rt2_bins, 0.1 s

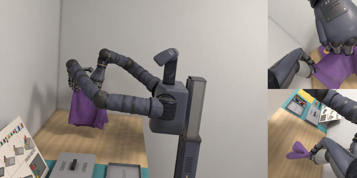R 458 -99 1115, 2 -30 -95, 23 93 -29, 0, tips 12 39 125, 18 52 126, 4 51 126, -13 47 122, -27 49 109. L 594 -94 1111, 1 -25 -97, -9 96 -25, 1, tips 14 -32 125, 19 -49 125, 3 -48 126, -12 -47 122, -28 -49 109. Base. Camera 228 1734 1536, 1 -98 -21, -100 -3 9

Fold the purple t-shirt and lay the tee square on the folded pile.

0 129 123 132 127 128 128 255 128 128 128 128 128 128 128 128 128 128 128 128 128 128 128 128 123 131 128 128 128 255 128 128 128 128 128 128 128 128 128 128 128 128 128 128 128 128 128 128
